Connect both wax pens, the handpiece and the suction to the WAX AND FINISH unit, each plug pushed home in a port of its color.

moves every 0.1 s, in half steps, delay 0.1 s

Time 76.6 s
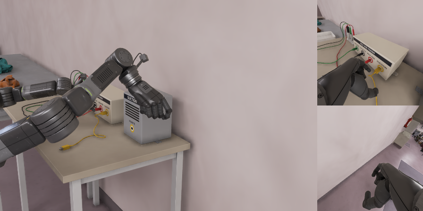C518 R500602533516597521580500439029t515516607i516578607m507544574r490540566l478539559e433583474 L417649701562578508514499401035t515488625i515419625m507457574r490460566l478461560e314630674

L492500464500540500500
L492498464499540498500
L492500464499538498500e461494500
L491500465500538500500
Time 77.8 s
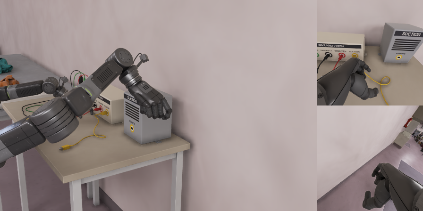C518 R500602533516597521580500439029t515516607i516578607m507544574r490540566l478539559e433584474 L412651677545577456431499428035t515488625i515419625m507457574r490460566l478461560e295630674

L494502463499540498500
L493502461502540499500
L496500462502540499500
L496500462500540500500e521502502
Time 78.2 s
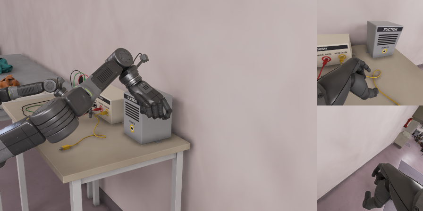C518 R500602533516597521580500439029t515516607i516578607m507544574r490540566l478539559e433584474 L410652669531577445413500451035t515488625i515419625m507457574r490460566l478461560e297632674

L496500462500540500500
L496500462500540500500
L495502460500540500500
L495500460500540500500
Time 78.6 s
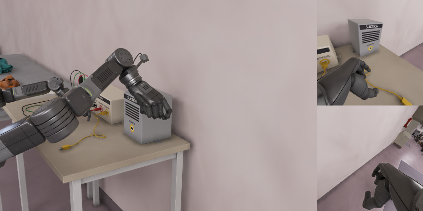C518 R500602533516597521580500439029t515516607i516578607m507544574r490540566l478539559e433584474 L409652663516577438403500474035t515488625i515419625m507457574r490460566l478461560e301632675

L495500460500540500500
L496502462500538500500
L495504460500540500500
L495506460500540500500
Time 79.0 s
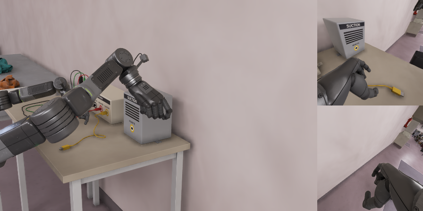C518 R500602533516597521580500439029t515516607i516578607m507544574r490540566l478539559e433584474 L407653655498577436400500503035t515488625i515419625m507457574r490460566l478461560e308634674

L495508460500540500500
L496510462500540500500
L496512462500540500500
L496512462500538500500
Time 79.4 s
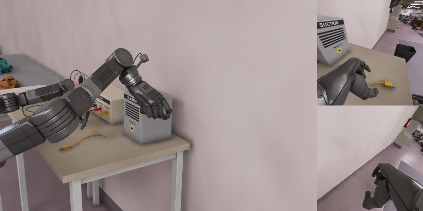C518 R500602533516597521580500439029t515516607i516578607m507544574r490540566l478539559e433584474 L406655647480577439405500532035t515488625i515419625m507457574r490460566l478461560e318637673

L496514462500538500500e548502489
L497518464500540500500
L498520466500538500500
L496520467501532502500
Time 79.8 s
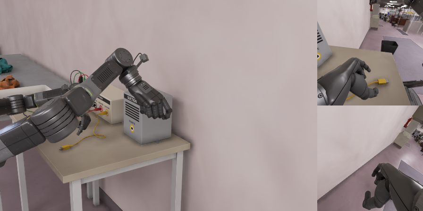C518 R500602533516597521580500439029t515516607i516578607m507544574r490540566l478539559e433583474 L404659641463577447418500557035t515488625i515419625m507457574r490460566l478461560e327638671

L496518471501522502500
L495512480500512500500
L497506488500506500500
hold
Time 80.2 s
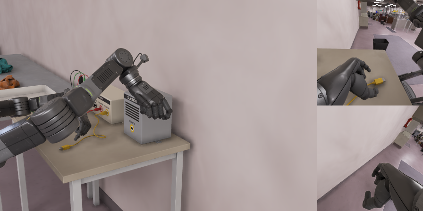C518 R500602533516597521580500439029t515516607i516578607m507544574r490540566l478539559e433583474 L403663636456576453427500569035t515488625i515419625m507457574r490460566l478461560e333640668

hold
hold
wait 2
L492508488t500495500i500505500
L488520479
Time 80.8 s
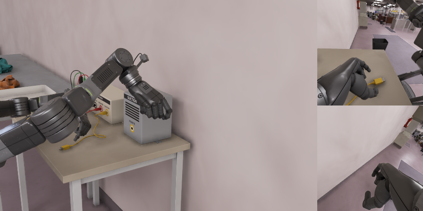C518 R500602533516597521580500439029t515516607i516578607m507544574r490540566l478539559e433583474 L403663636455576453428500569035t515488625i515419625m507457574r490460566l478461560e333640668

L485528476i500505500
L488526479501502497500t500496500i500505500
L490526483t500496500i500505500
L492524488t500496500i500505500
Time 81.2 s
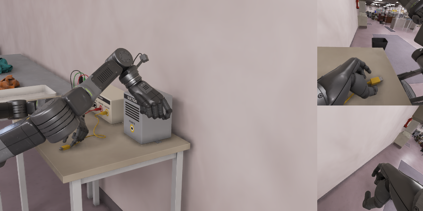C518 R500602533516597521580500439029t515516607i516578607m507544574r490540566l478539559e433583474 L400670631456577454428500570025t515481625i515427625m507457574r490460566l478461560e330644669

L494518492t500496500i500505500
L496510495t500495500i500505500
L498504495t500495500i500505500
Lt500495500i500505500
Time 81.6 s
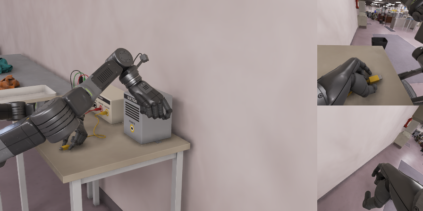C518 R500602533516597521580500439029t515516607i516578607m507544574r490540566l478539559e433583474 L400673631456577454428500570018t516477625i515432626m507457574r490460566l478461560e329645668

Lt499495500i500505500
Lt499495500i500506500
Lt499494500i501506500
Lt499494500i501506500
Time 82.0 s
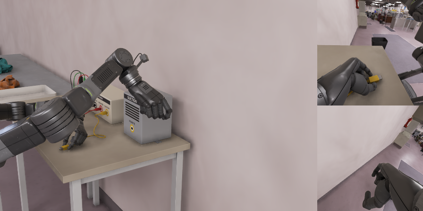C518 R500602533516597521580500439029t515516607i516578607m507544574r490540566l478539559e433583474 L400673630456577454428500569011t516472625i515438626m507457574r490460566l478461560e329645668

Lt499494500i501506500
Lt499496499i500504499
Lt499492497i501508497m500500498r500499498l501499498
Lt499488496i501511496m500500497r500500497
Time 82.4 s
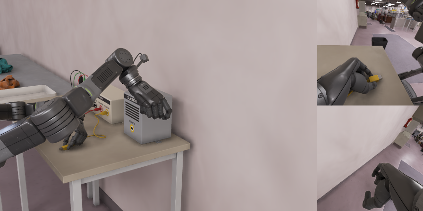C518 R500602533516597521580500439029t515516607i516578607m507544574r490540566l478539559e433583474 L400673631456577454428500569007t517471625i516440626m507457574r490460566l478461560e329645668

Lm500500497r500500497l501500497
L499500498t500488497i502511497m500500497r500500497l501500497
L499498498t500488497m500500497r500500497
L502492499i502511496m500500497r500500497l500500498
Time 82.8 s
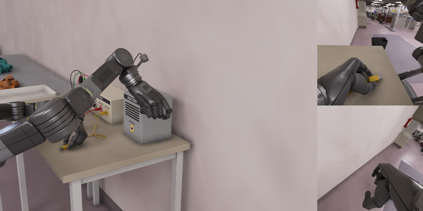C518 R500602533516597521580500439029t515516607i516578607m507544574r490540566l478539559e433583474 L400673631456577454428500569006t516470625i516441626m507457570r490460562l479461556e329646668

L504482498500498500500m500500497r500500497l500500498
L504474500500492500500t500491498i501509497m500500497l500500498e498484505
L505472502500486500500t500494498i500506498m500500497r500499498l500499498
L503480501m500499499l500499499
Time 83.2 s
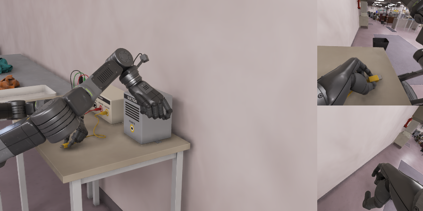C518 R500602533516597521580500439029t515516607i516578607m507544574r490540566l478539559e433583474 L401669631457577452426500567006t516470625i516441626m507456567r490460559l479460553e329644669

Lr499498500l500499501
L499496498m500500501r499499501
hold
L499496498500496500500
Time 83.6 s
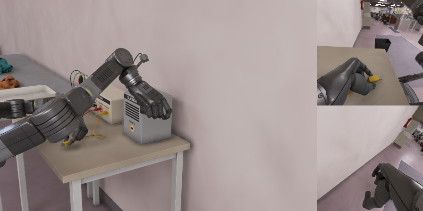C518 R500602533516597521580500439029t515516607i516578607m507544574r490540566l478539559e433583474 L401668631459577451424500565007t516470624i516441626m507456566r490458559l478459554e328643670

L502486499500484500500
L503474501500470500500
L504470505500462500500
L506470504500460500500
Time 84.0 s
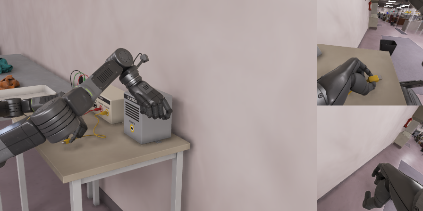C518 R500602533516597521580500439029t515516607i516578607m507544574r490540566l478539559e433583474 L402664632466577445415500553007t516470624i516441626m507456567r490458559l478459554e324642671

L509472505500460500500
L511474506500460500500
L516478506500460500500
L519480507500460500500e472482506
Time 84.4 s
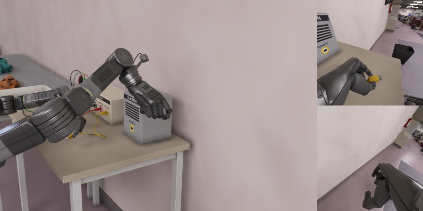C518 R500602533516597521580500439029t515516607i516578607m507544574r490540566l478539559e433583474 L405659633483577438403500526007t516470624i516441626m507456567r490458559l478459554e315640673

L519482509500460500500t502493499m500500501r500500501e474480505
L519486509499460498500
L521492508500460500500
L523494507500462500500
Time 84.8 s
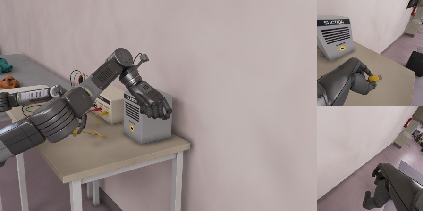C518 R500602533516597521580500439029t515516607i516578607m507544574r490540566l478539559e433583474 L410656635502576435400500497007t517470625i516441626m507456567r490459560l478459554e309636674

L526496508502462499500
L524500509502460499500
L523500507500460500500
L523500507500460500500
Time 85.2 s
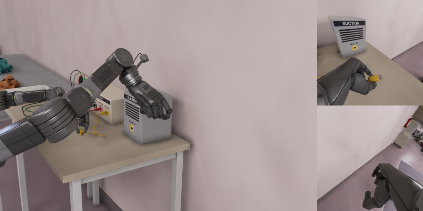C518 R500602533516597521580500439029t515516607i516578607m507544574r490540566l478539559e433583474 L416656638520577439405500469007t517470625i516440626m507456567r490459560l478459554e307634674

L523502507500460500500
L523502507500460500500
L525502506500460500500
L525502506500460500500t500494498
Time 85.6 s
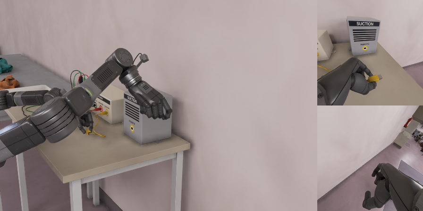C518 R500602533516597521580500439029t515516607i516578607m507544574r490540566l478539559e433583474 L422657640537577447418500443007t517470625i516440626m507456567r490459560l478459554e308634674

L525502506500460500500
L525500506500460500500e540506495
L525500506500460500500e546504495
L525500506500460500500e551506492
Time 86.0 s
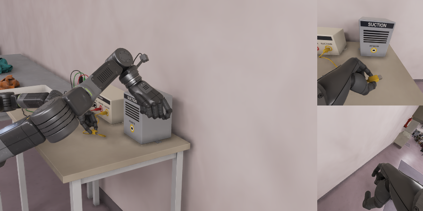C518 R500602533516597521580500439029t515516607i516578607m507544574r490540566l478539559e433583474 L428657642550576460437500422007t517470624i516441626m507456567r490459560l478459554e315635674

L526502504500460500500e556512488
L527500505500460500500e560506486
L527502505500460500500t500493499i501507498
L527502505502460499500t500494499
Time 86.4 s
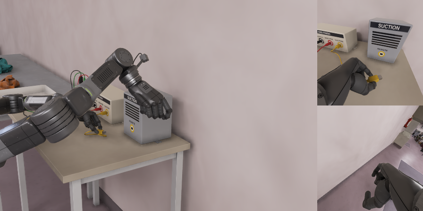C518 R500603533516597521580500439029t515516607i516578607m507544574r490540566l478539559e433584474 L434658645561576478466500406007t516470624i516441626m507456567r490459560l478459554e329637671

L526500504502460499500
L526502504500460500500
L527502505500460500500t500493498
L527502505501460502500e566496466
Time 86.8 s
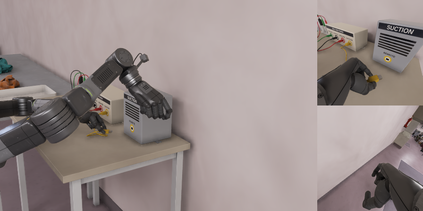C518 R500602533516597521580500439029t515516607i516578607m507544574r490540566l478539559e433584474 L440659647565576494491500400007t516470625i516441626m507456567r490459560l478459554e339638666

L527500505501462502500
L527500505500460500500t500494499
L527502505500460500500
L527500505500460500500
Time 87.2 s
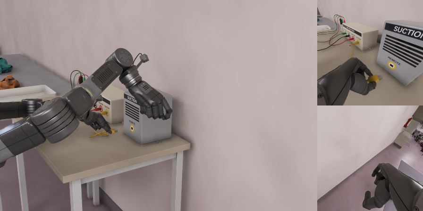C518 R500602533516597521579500439029t515516607i516578607m507544574r490540566l478539559e433583474 L445660649563576512520500402007t516470625i516441626m507456567r490459560l478459554e352638659

L526500508500460500500
L526500508500462500500
L526500510502468499500e548486452
L526500510502476499500
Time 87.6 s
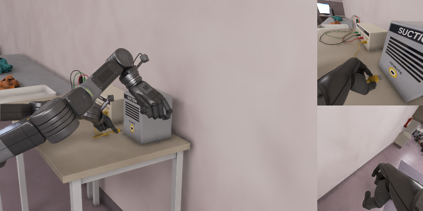C518 R500602533516597521580500439029t515516607i516578607m507544574r490540566l478539559e433583474 L451660652557577529546500411007t516470625i516441626m507456567r490459560l478459554e364638648

L523500512500484500500
L516500510500492500500
L510498507
L503498503
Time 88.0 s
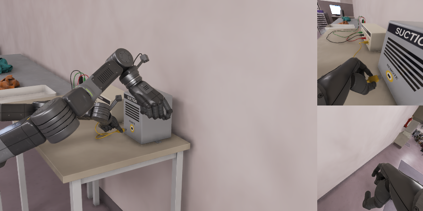C518 R500603533516597521580500439029t515516607i516578607m507544574r490540566l478539559e433583474 L456661655554577535555500417007t516470625i516441626m507456567r490459560l478459554e371635641

L501498502
hold
hold
hold
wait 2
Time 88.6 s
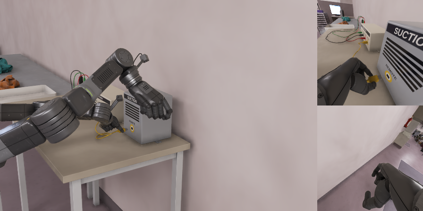C518 R500602533516597521580500439029t515516607i516578607m507544574r490540566l478539559e433583474 L456661655554576535555500416007t516470625i516441626m507456567r490459560l478459554e371635641

hold
L496498502
Lt502493498i501506498
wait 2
L503498501500498500500
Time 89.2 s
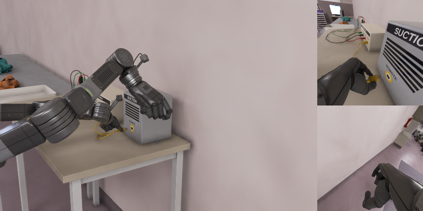C518 R500602533516597521580500439029t515516607i516578607m507544574r490540566l478539559e433583474 L456661655554576535555500416007t517470625i516440626m507456568r490459560l478459554e371635641

L511498504498498501500
L513498505
L514498507t500494499
L514496507499498503500
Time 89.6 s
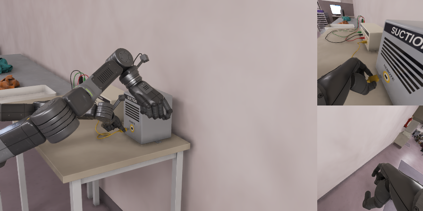C518 R500603533516597521580500439029t515516607i516578607m507544574r490540566l478539559e433583474 L459661657553577535556500417007t517470625i516440626m507456568r490459560l478459554e373634638

L513496505
L511498504
L507498506
L507498506
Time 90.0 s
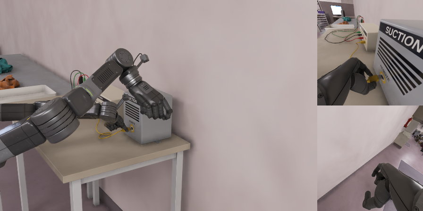C518 R500603533516597521580500439029t515516607i516578607m507544574r490540566l478539559e433583474 L462661658552578535556500417007t517470625i516440626m507456568r490459560l478459554e375633635

L506496504
L504498505t501493498i501507498
Lt502491498i501508498m500500499r500500499
Lt503490498i501509498m500500498r500499498l500500499
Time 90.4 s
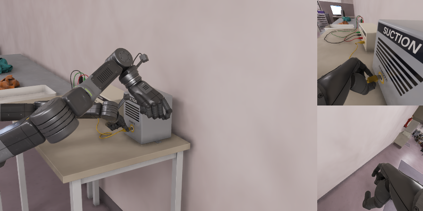C518 R500602532516596521580500439029t515516607i516578607m507544574r490540566l478539559e433583474 L463661658552578535556500417007t515470625i516441625m507456568r490459560l478459554e376633634

Lt504489497i502510497m500500497l500500498
Lt504488497i502511496r500499498l500499498
Li502512496m500499498r500499498l500499498
Lr500499498
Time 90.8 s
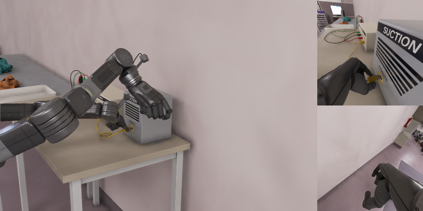C518 R500602533516596521580500439029t515516607i516578607m507544574r490540566l478539559e433583474 L463661658552578535556500417007t515470625i516441625m507456565r490457558l478458552e376633634

L493498499m499499498
L487498495
L483498492
L482498489t501491498i501508498
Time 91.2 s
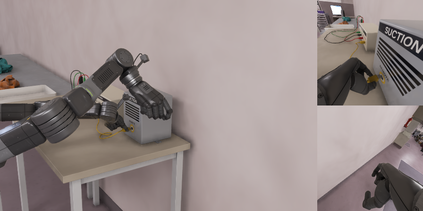C518 R500603533516597521580500439029t515516607i516578607m507544574r490540566l478539559e433583474 L461661658552578535556500417007t517470625i516441626m506455563r490457556l478458551e375633635

L481498487t500494499i500505499m500501502r500501501l501501501
L480498489i501506498m500501503r500501502l501501502
L485498491m500501504
L490498493r500501502l501501502
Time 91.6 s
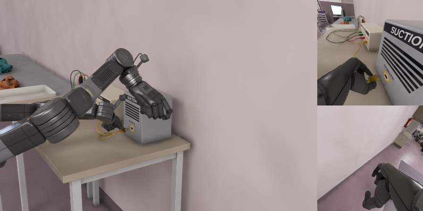C518 R500602533516597521580500439029t515516607i516578607m507544574r490540566l478539559e433583474 L458661656552578535556500417007t517470625i516440626m506456565r490458558l478459553e373635638

hold
hold
L497498499
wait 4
L507498506498508501500
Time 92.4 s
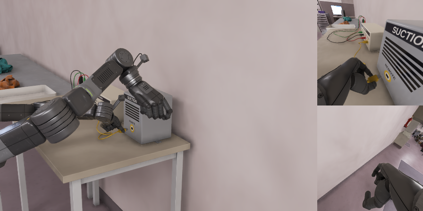C518 R500602533516597521580500439029t515516607i516578607m507544574r490540566l478539559e433583474 L457661655552578535556500417007t516470625i516441626m506456567r490459560l479460554e373635639

L516496510496516502500e497488508
L517496514495516504500
L516496510497514503500
L512496508498510501500
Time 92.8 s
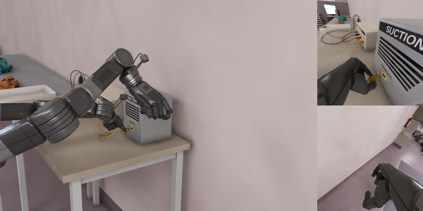C518 R500602533516597521580500439029t515516607i516578607m507544574r490540566l478539559e433583474 L460661657553579529549499413007t516470625i516441626m506456567r490459560l479460554e372633640

L507496506
L507498506
L506498504
L503498503
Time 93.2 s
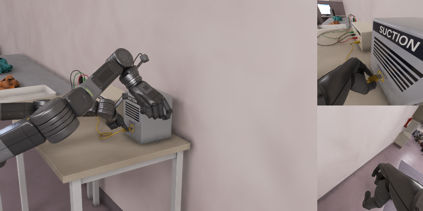C518 R500602533516597521580500439029t515516607i516578607m507544574r490540566l478539559e433583474 L463661658554580526545499411007t516470625i516441626m506456567r490459560l479460554e373633639

hold
L500498500t502492498i501507498
Lt502491498i501508498
Lt502490497i501509497m500500499r500499499l500499499
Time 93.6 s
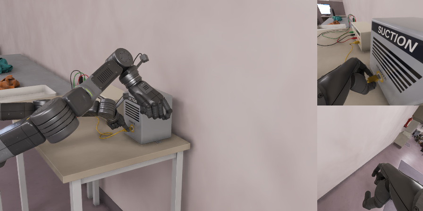C518 R500602533516596521580500439029t515516607i516578607m507544574r490540566l478539559e433583474 L464661659554580526546499411007t516470625i516441626m506456567r490459560l479460554e373632639

Lt502489497i501510497m500499498r500499498
Lt503485496i503515495
Lt504473490i505526489
Lt506461481i508537479l500500499
